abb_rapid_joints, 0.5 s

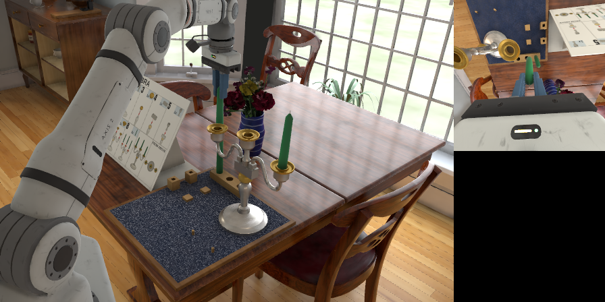R joints -43 47 52 0 80 28, 568 471 324, 1 1 -100, -26 96 0, 16. Torso joints 519. Base. Camera 109 -573 787, 37 79 -49, 91 -41 3
MoveAbsJ [-42.8,47.3,52.5,-0.1,79.7,27.5], vmax, fine, tool0;
g_MoveTo 15.9;
Set_torso [518.9];
Set_base [0.0,0.0,0.0];

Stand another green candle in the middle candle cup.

MoveAbsJ [-42.1,38.5,49.0,0.0,92.1,26.7], vmax, fine, tool0;
g_MoveTo 0.0;
